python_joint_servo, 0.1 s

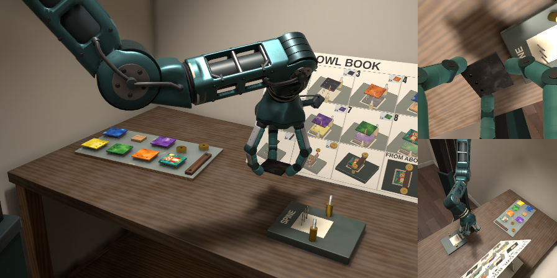R joints 68 29 71 39 -88 110, 327 -419 950, 2 2 -100, -100 -9 -2, 54, tips 0 -37 152, 28 16 152, -31 18 152. Torso joints 811. Base. Camera -461 -374 1330, 92 10 -39, 12 -99 2
arm.servo_j([1.190, 0.513, 1.244, 0.689, -1.537, 1.916])
arm.gripper.move(0.054)
arm.move_thumb(0.000, -0.037, 0.152)
arm.move_index(0.028, 0.016, 0.152)
arm.move_middle(-0.031, 0.018, 0.152)
torso.move(0.811)
base.move(0.000, 0.000, 0.000)

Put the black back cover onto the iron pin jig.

arm.servo_j([1.295, 0.590, 1.127, 0.710, -1.573, 1.816])
arm.gripper.move(0.038)
arm.move_thumb(0.000, -0.031, 0.151)
arm.move_index(0.027, 0.014, 0.152)
arm.move_middle(-0.025, 0.011, 0.150)
